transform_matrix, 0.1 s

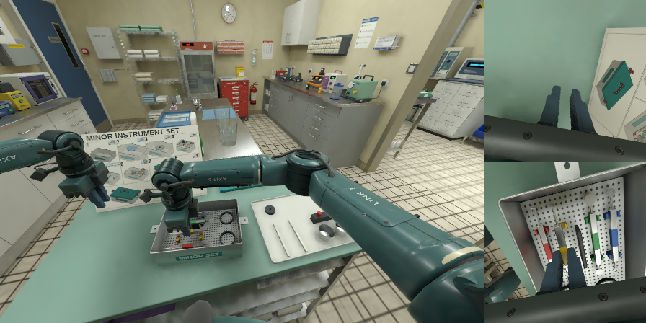R 432 78 78, 0 1 -100, 99 -10 0, 9. L 562 337 124, 1 0 -100, 99 -11 1, 16. Base. Camera 116 -20 517, 81 -18 -56, -22 -98 0
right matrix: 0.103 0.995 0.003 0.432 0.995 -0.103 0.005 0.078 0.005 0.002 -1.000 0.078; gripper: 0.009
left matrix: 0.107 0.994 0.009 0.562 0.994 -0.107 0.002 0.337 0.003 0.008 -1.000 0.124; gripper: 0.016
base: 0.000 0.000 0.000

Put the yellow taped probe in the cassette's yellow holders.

right matrix: 0.103 0.995 0.004 0.432 0.995 -0.103 0.006 0.078 0.006 0.004 -1.000 0.063; gripper: 0.000
left matrix: 0.107 0.994 0.009 0.562 0.994 -0.107 0.002 0.337 0.003 0.009 -1.000 0.124
